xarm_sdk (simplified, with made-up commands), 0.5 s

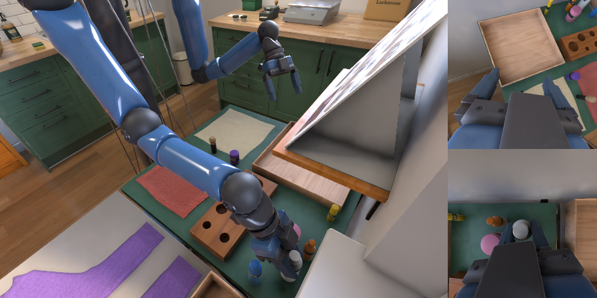R 746 -225 73, 52 10 -85, 18 -98 0, 37. L 480 245 183, 56 -32 -77, -50 -87 0, 94. Base. Camera 781 -453 608, -49 55 -68, 79 61 -7
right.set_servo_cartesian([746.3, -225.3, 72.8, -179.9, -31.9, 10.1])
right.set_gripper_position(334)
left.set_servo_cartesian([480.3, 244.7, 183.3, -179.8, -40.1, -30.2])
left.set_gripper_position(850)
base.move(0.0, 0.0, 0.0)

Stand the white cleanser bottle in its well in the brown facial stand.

right.set_servo_cartesian([665.7, -198.3, 113.7, -179.9, -31.9, 10.1])
right.set_gripper_position(276)
left.set_servo_cartesian([479.9, 244.8, 183.5, -179.8, -40.1, -30.3])
base.move(0.1, 0.0, 0.0)
